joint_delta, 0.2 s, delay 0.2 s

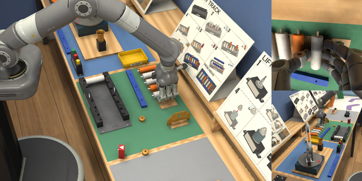R joints 3 51 2 80 -6 60 48, 703 33 33, -2 17 -98, 30 -94 -17, 26, tips 0 -26 175, 30 24 178, 0 24 178, -30 24 178. Torso joints 733. Base. Camera 489 -1245 1238, 5 73 -68, 100 -6 1

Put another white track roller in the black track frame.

R499501500501500498501498t500500500i500494500m500496499r500496500 B500500500
